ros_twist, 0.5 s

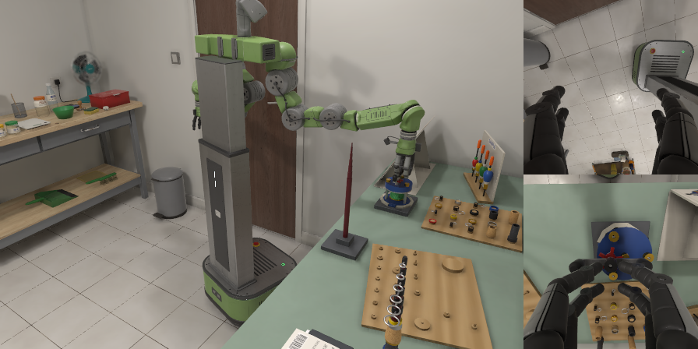R 297 -697 166, 1 0 -100, 95 33 1, 21, tips 18 -19 147, 18 19 147, -18 18 146, -18 -18 146. L 36 471 124, 0 0 -100, 0 -100 0, 126, tips 18 74 147, 18 -74 147, -18 -74 147, -18 74 147. Base. Camera -1017 -1483 820, 55 73 -41, 79 -61 -3

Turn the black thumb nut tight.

right_twist: {linear: {x: 0.006, y: 0.004, z: -0.005}, angular: {x: 0.00, y: 0.01, z: 0.38}}
right_gripper: {position: 0.002}
right_thumb: {thumb_x: 0.002, thumb_y: 0.012, thumb_z: -0.001}
right_index: {index_x: 0.000, index_y: -0.015, index_z: -0.002}
right_middle: {middle_x: 0.000, middle_y: -0.012, middle_z: 0.000}
right_ring: {ring_x: 0.000, ring_y: 0.012, ring_z: 0.000}
left_twist: {linear: {x: 0.000, y: 0.000, z: 0.000}, angular: {x: 0.00, y: 0.00, z: 0.00}}
left_gripper: {position: 0.126}
left_thumb: {thumb_x: 0.000, thumb_y: 0.000, thumb_z: 0.000}
left_index: {index_x: 0.000, index_y: 0.000, index_z: 0.000}
left_middle: {middle_x: 0.000, middle_y: 0.000, middle_z: 0.000}
left_ring: {ring_x: 0.000, ring_y: 0.000, ring_z: 0.000}
cmd_vel: {linear: {x: 0.000, y: 0.000}, angular: {z: 0.000}}
